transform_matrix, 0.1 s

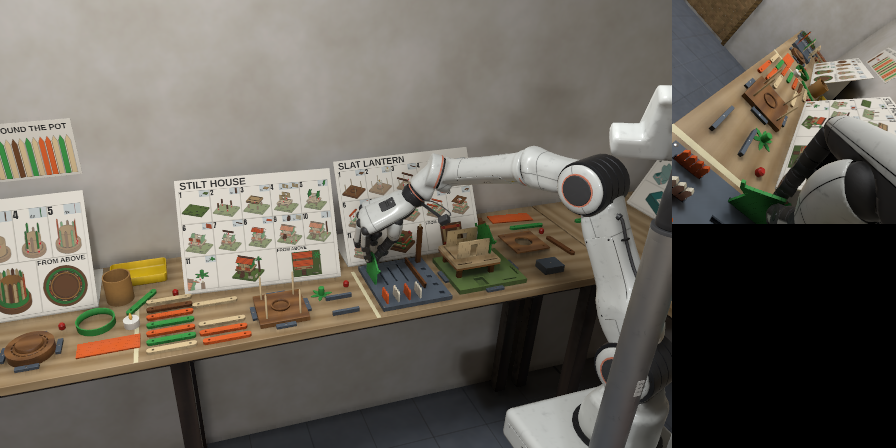R 647 327 80, 26 7 -96, 4 100 8, 0, tips 22 54 176, 23 74 178, 9 61 101, -14 57 89, -30 56 80. Base. Camera -592 793 871, 85 -25 -46, -29 -96 -1
matrix: -0.964 0.042 0.264 0.647 0.062 0.996 0.069 0.327 -0.260 0.083 -0.962 0.080; gripper: 0.000; thumb: 0.022 0.054 0.176; index: 0.023 0.074 0.178; middle: 0.009 0.061 0.101; ring: -0.014 0.057 0.089; little: -0.030 0.056 0.080
base: 0.000 0.000 0.000

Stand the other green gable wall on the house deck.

matrix: -0.964 0.042 0.264 0.641 0.062 0.996 0.069 0.316 -0.260 0.083 -0.962 0.109; thumb: 0.022 0.064 0.173; index: 0.025 0.063 0.174; middle: 0.009 0.062 0.097; ring: -0.014 0.058 0.085; little: -0.029 0.057 0.078
